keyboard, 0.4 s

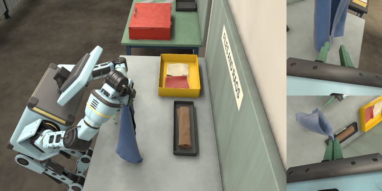R -80 874 975, 20 89 42, 22 -45 87, 2. L -158 1119 1083, 20 41 -89, -97 -1 -22, 30. Base. Camera 1276, -2 65 76, 100 3 0

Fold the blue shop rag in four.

R> x2 L> d8 f10 s10 x4
